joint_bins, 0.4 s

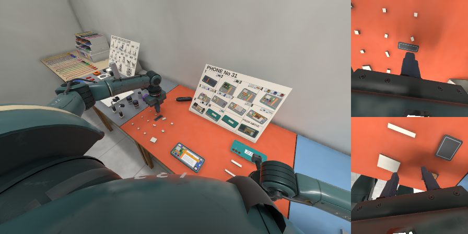R joints 65 43 -97 130 -120 83 68, 286 -127 53, 0 1 -100, 36 -93 -1, 54. L joints 61 55 -71 79 75 -82 -84, 503 376 64, 0 0 -100, 96 -29 0, 0. Torso joints 391. Base. Head 28 47. Camera 100 38 558, 60 32 -73, 47 -88 0

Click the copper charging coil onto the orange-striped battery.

114 165 131 143 117 120 164 125 128 128 128 128 128 128 128 0 128 128 128 128 128 128
